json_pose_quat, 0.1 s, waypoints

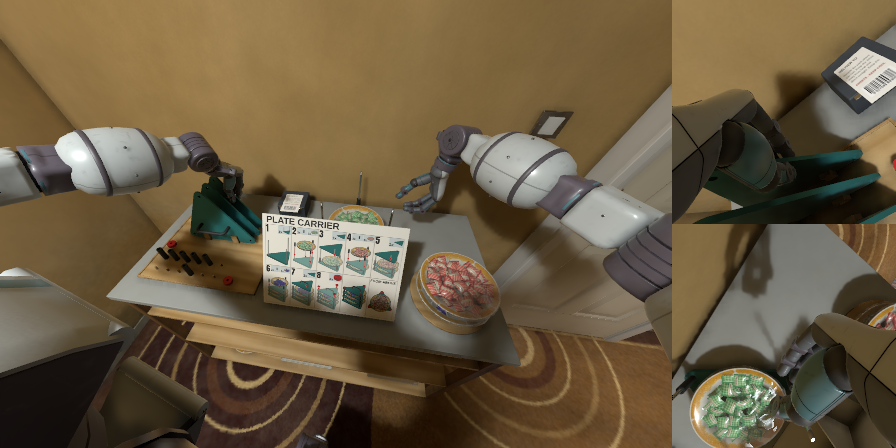R 784 34 196, -21 75 -62, 10 -62 -78, 31, tips 21 32 154, 30 84 154, 6 84 154. L 602 648 166, -13 14 -98, -97 -23 10, 3, tips 21 -44 154, 30 -68 155, 6 -68 155. Base. Head 22 46. Camera 119 30 709, 65 26 -72, 37 -93 0
{"right": {"position": [0.784, 0.034, 0.196], "rotation": [0.428, -0.896, -0.092, 0.076], "gripper": 0.031, "thumb": [0.021, 0.032, 0.154], "index": [0.030, 0.084, 0.154], "middle": [0.006, 0.084, 0.154]}, "left": {"position": [0.602, 0.648, 0.166], "rotation": [0.015, -0.779, 0.620, 0.096], "gripper": 0.003, "thumb": [0.021, -0.044, 0.154], "index": [0.030, -0.068, 0.155], "middle": [0.006, -0.068, 0.155]}, "base": [0.000, 0.000, 0.000], "head": [0.384, 0.798]}

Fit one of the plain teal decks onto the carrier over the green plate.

{"right": {"position": [0.785, 0.034, 0.196], "gripper": 0.033}, "left": {"position": [0.602, 0.648, 0.169], "rotation": [0.011, -0.779, 0.620, 0.098], "gripper": 0.000, "thumb": [0.023, -0.067, 0.145], "index": [0.029, -0.056, 0.149], "middle": [0.006, -0.061, 0.151]}, "base": [0.000, -0.001, 0.000], "head": [0.377, 0.799]}
